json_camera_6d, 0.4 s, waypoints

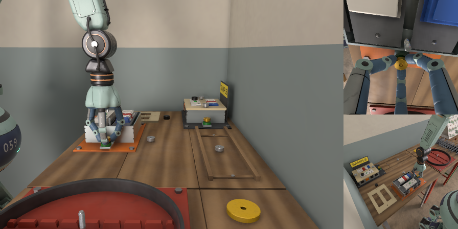R -184 66 721, -1 97 25, 92 10 -38, 18, tips 0 -17 145, 16 8 146, -13 9 145. Base. Camera 271, 0 -97 -24
{"arm": {"position": [-0.184, 0.066, 0.721], "rotation": [0.398, -0.222, 0.890, 0.918, 0.104, -0.384], "gripper": 0.018, "thumb": [0.000, -0.017, 0.145], "index": [0.016, 0.008, 0.146], "middle": [-0.013, 0.009, 0.145]}, "base": [0.000, 0.000, 0.000]}

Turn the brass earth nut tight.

{"arm": {"position": [-0.184, 0.065, 0.721], "rotation": [0.475, -0.212, 0.854, 0.880, 0.122, -0.459], "gripper": 0.021, "thumb": [0.000, 0.010, 0.127], "index": [-0.020, -0.010, 0.117], "middle": [0.019, -0.012, 0.117]}, "base": [0.000, 0.000, 0.000]}
